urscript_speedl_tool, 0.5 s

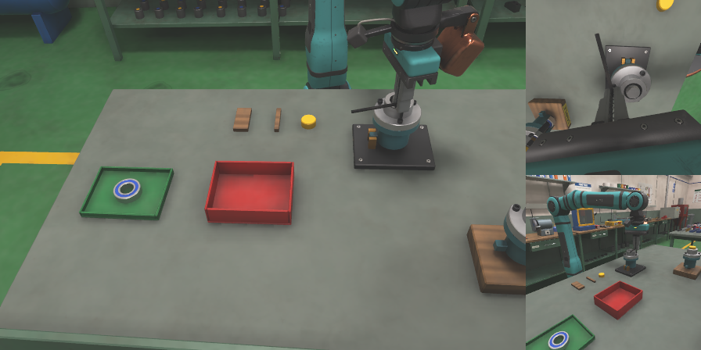R 202 518 642, 1 100 0, -17 0 99, 4. Camera 662, -5 73 68, 100 7 0

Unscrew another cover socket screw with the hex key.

speedl(in_tool([-0.003, 0.006, 0.002, 0.02, 0.01, 2.02]), a=5)
rq_move(254)
